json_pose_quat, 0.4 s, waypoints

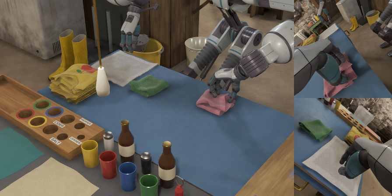R 608 4 881, 1 0 -100, 94 35 1, 10, tips 21 43 153, 29 74 154, 6 73 154. L 523 539 831, 1 -9 -100, -15 99 -9, 45, tips 21 -24 153, 30 -91 155, 6 -89 154. Base. Camera 1669 1528 1805, -50 -67 -55, -79 62 -3
{"right": {"position": [0.608, 0.004, 0.881], "rotation": [0.001, 0.568, 0.823, 0.003], "gripper": 0.010, "thumb": [0.021, 0.043, 0.153], "index": [0.029, 0.074, 0.154], "middle": [0.006, 0.073, 0.154]}, "left": {"position": [0.523, 0.539, 0.831], "rotation": [0.000, -0.073, 0.996, -0.045], "gripper": 0.045, "thumb": [0.021, -0.024, 0.153], "index": [0.030, -0.091, 0.155], "middle": [0.006, -0.089, 0.154]}, "base": [0.000, 0.000, 0.000]}

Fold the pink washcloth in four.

{"right": {"thumb": [0.022, 0.043, 0.153]}, "left": {"position": [0.524, 0.535, 0.830], "rotation": [0.000, -0.074, 0.996, -0.046], "gripper": 0.064, "thumb": [0.021, -0.016, 0.153], "index": [0.030, -0.099, 0.154], "middle": [0.005, -0.100, 0.154]}}
